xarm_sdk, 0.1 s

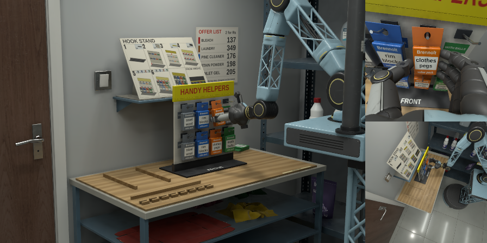R 762 -62 246, 97 -3 -25, -2 -100 5, 59, tips 0 -43 175, 30 40 178, 0 40 178, -30 40 178. Base. Camera -947 1688 658, 74 -65 -17, -66 -75 0
arm.set_servo_cartesian([761.7, -61.6, 245.7, 169.3, -75.1, 9.3])
arm.set_gripper_position(331)
arm.move_thumb(0.0, -42.7, 175.5)
arm.move_index(30.3, 40.1, 177.7)
arm.move_middle(0.0, 40.0, 177.9)
arm.move_ring(-30.3, 40.2, 177.8)
base.move(0.0, 0.0, 0.0)

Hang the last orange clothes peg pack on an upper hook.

arm.set_servo_cartesian([761.8, -61.6, 243.5, 169.2, -75.1, 9.4])
arm.set_gripper_position(315)
arm.move_thumb(0.0, -41.7, 175.5)
arm.move_index(30.3, 39.5, 177.3)
arm.move_middle(0.0, 38.7, 177.5)
arm.move_ring(-30.3, 39.3, 177.2)
base.move(-0.1, 0.0, 0.0)
